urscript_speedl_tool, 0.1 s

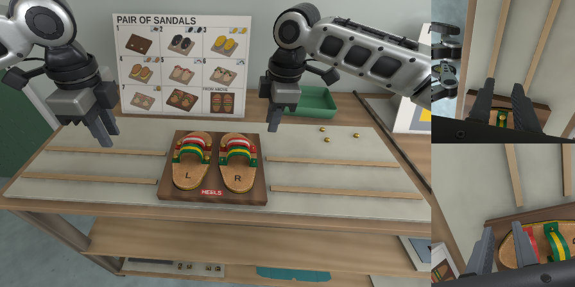R 137 312 373, 0 100 0, -6 0 -100, 24. L -215 278 292, 0 100 0, 5 0 100, 24. Base. Head 3 46. Camera 425, 0 72 70, 100 0 0

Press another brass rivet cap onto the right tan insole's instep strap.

speedl(in_tool([0.227, -0.061, 0.001, 0.00, 0.00, 0.00]), a=5) # right
rq_move(199) # right
speedl(in_tool([0.000, 0.000, 0.000, 0.00, 0.00, 0.00]), a=5) # left
rq_move(200) # left
set_base([0.000, 0.000, 0.00])
set_head([0.00, 0.00])
